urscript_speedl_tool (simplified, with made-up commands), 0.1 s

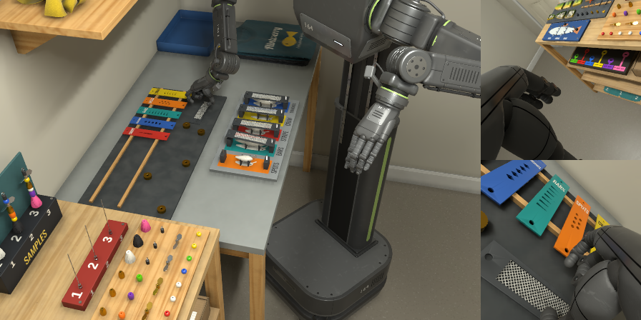R -163 1106 1522, -1 100 -1, -95 0 30, 31, tips 13 10 92, 13 71 95, 5 37 62, -9 33 55, -18 33 50. L 243 742 837, 0 100 0, 69 0 73, 81, tips 13 10 103, 18 -89 104, 3 -90 105, -11 -90 102, -24 -88 86. Base. Camera 1963, -1 67 74, 100 2 0

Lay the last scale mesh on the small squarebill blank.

right: speedl(in_tool([-0.018, -0.014, 0.013, 0.06, -0.08, 0.00]), a=5)
right: rq_move(165)
right: set_thumb([0.000, -0.041, -0.012])
right: set_index([0.000, 0.043, -0.015])
right: set_middle([0.000, 0.000, 0.040])
right: set_ring([0.000, 0.000, 0.030])
right: set_little([0.000, -0.010, 0.020])
left: speedl(in_tool([0.000, 0.000, 0.000, 0.00, 0.00, 0.00]), a=5)
left: rq_move(0)
left: set_thumb([0.000, 0.000, 0.000])
left: set_index([0.000, 0.000, 0.000])
left: set_middle([0.000, 0.000, 0.000])
left: set_ring([0.000, 0.000, 0.000])
left: set_little([0.000, 0.000, 0.000])
set_base([0.000, 0.000, 0.00])
